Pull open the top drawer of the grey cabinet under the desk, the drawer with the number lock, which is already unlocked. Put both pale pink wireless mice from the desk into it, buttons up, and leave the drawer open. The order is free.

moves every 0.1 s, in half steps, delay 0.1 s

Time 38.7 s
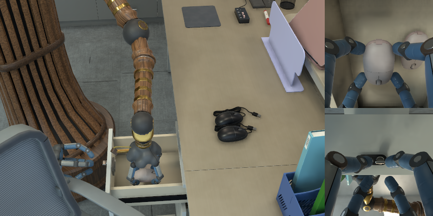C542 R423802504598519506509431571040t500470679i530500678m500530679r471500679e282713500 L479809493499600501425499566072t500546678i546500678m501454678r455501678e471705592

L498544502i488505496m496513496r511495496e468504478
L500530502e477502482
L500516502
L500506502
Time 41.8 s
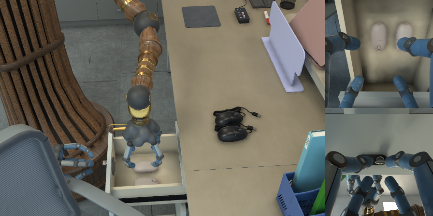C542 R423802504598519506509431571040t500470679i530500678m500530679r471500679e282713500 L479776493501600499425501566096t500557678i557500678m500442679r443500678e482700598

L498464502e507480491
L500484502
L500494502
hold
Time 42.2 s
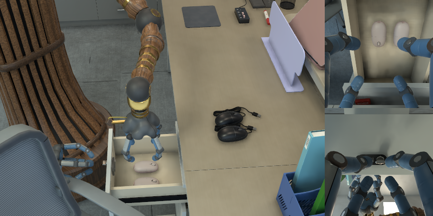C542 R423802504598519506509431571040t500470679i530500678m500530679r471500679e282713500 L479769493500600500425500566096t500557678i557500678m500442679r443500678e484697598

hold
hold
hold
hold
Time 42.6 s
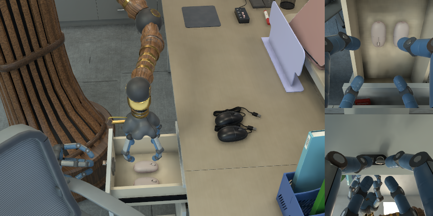C542 R423802504598519506509431571040t500470679i530500678m500530679r471500679e282713500 L479769493500600500425500566096t500557678i557500678m500442679r443500678e484697598

hold
hold
hold
hold
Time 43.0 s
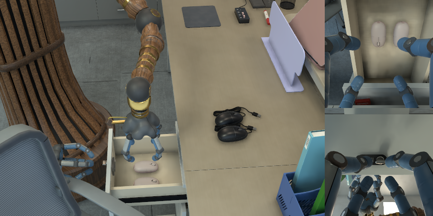C542 R423802504598519506509431571040t500470679i530500678m500530679r471500679e282713500 L479769493500600500425500566096t500557678i557500678m500442679r443500678e484697598

done
